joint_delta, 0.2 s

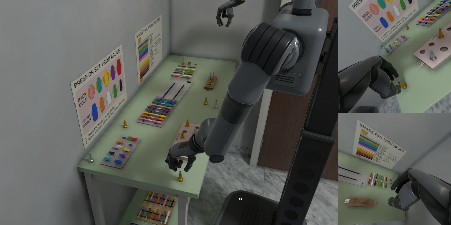R joints 77 132 -79 121 -84 50 -155, 436 -423 353, -1 0 -100, 97 -25 0, 22, tips 17 28 124, 25 66 125, 6 66 124, -13 40 66. L joints 9 118 -81 127 -52 -25 153, 302 407 68, -1 0 -100, -100 -10 1, 21, tips 17 -28 123, 25 -66 124, 6 -66 125, -13 -40 66. Torso joints 740. Base. Camera -5 1107 790, 38 -75 -54, -89 -45 0

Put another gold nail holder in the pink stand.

R500500500500500500500501t500499500i500500500m500500500r500500500 L493459499475513488476499t500500500i500500500r500500499 B500500500
